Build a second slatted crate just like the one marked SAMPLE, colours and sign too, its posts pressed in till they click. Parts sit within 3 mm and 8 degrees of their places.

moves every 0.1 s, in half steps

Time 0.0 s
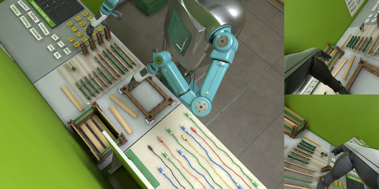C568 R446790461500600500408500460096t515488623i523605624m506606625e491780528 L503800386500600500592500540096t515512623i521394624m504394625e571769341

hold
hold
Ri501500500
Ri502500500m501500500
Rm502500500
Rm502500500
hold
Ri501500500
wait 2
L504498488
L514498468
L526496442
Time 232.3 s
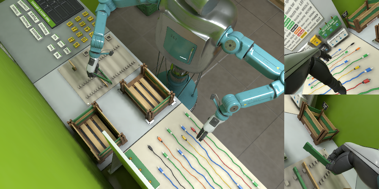C568 R435835417501600500452500413001t515538624i524554625m507555625e456785511 L586815325500600500564500577096t515512623i521394624m504394625e671756366

R558462496500460496500
R558468496501460497500
R558472496501460497500
R558474496501460497500
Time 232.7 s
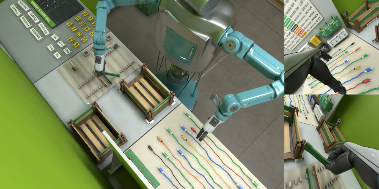C568 R448828417502600501479501402001t515538624i524554625m507555625e455782512 L586815325500600500564500577096t515512623i521394624m504394625e671756366

R558476496500462496500
R558482496500462496500
R558484496501460497500
R558484496501460497500
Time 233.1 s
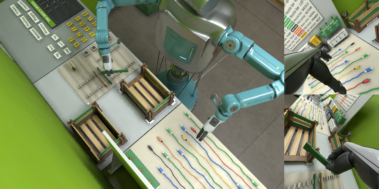C568 R460824416504600502508502400001t515538624i524554625m507555625e454781511 L586815325500600500564500577096t515512623i521394624m504394625e671756366

R558486496499460498500
R559490497501462497500
R558494496500462496500
R558498496500460496500
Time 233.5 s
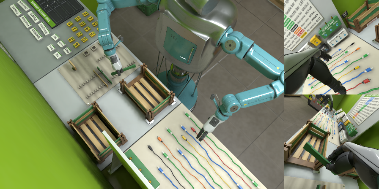C568 R473822415505600503536501407001t515538624i524554625m507555625e454782507 L586815325500600500564500577096t515512623i521394624m504394625e671756366

R558502496501460497500
R559510497501462497500
R556518497499464498500
R542526496499472498500
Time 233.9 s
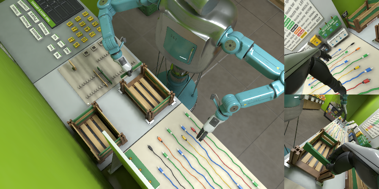C568 R485825415505600504560500420001t515538624i524554625m507555625e455786501 L586815325500600500564500577096t515512623i521394624m504394625e671756366

R527530498502482499500
R512522500502492499500
R503510501
R500502500
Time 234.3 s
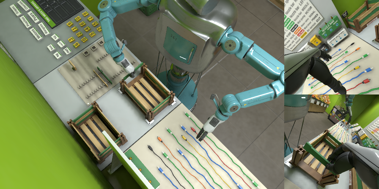C568 R487829415505600505565500424001t515538624i524554625m507555625e455788499 L586815325500600500564500577096t515512623i521394624m504394625e671756366

hold
hold
R500506500495500499500
R499512503492502498500
R499516503495502499500
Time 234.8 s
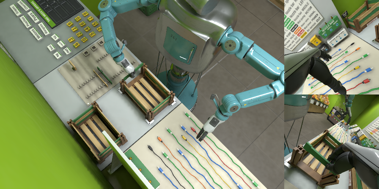C568 R487830415506600502564497423001t515538624i524554625m507555625e456789501 L586815325500600500564500577096t515512623i521394624m504394625e671756366

R499516498
R498514497
R496510498498500501500e498496501
R497510499496500505500
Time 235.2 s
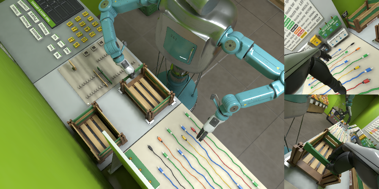C568 R487833414506600500564496423001t515538624i524554625m507554625e456789501 L586815325500600500564500577096t515512623i521394624m504394625e671756366

R501510502494500506500
R503508501496500505500
R501506502498500504500
hold
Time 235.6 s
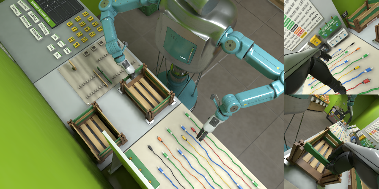C568 R487835414503600497564496423001t516538624i524554625m507554625e456789502 L586815325500600500564500577096t515512623i521394624m504394625e671756366

R500500500
hold
hold
R500506500498500501500
R500510500498500504500
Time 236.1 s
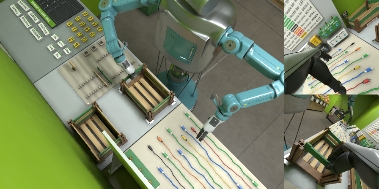C568 R487835414502600497564496423001t516538624i524554625m507554625e456789503 L586815325500600500564500577096t515512623i521394624m504394625e671756366

R501508502
R502506503
R501508502502500496500
R500508500504500495500
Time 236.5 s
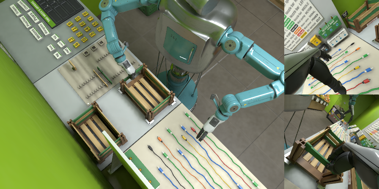C568 R487837415502600497564496423001t516538624i524554625m507554625e457790503 L586815325500600500564500577096t515512623i521394624m504394625e671756366

R498508497
R497508495
R498520497498500501500
R499534498
